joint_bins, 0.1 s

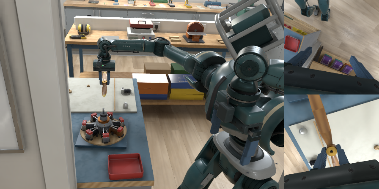R joints 101 79 -97 76 -89 94 -77, 424 -567 131, 0 0 -100, 96 -29 0, 29. L joints -7 125 42 115 -44 100 -136, 307 281 352, 0 0 -100, 0 100 0, 110. Torso joints 413. Base. Camera 698 673 743, -33 -82 -47, -94 34 6

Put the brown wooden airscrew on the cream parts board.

121 129 126 117 130 119 115 0 128 128 128 128 128 128 128 255 128 128 128 128
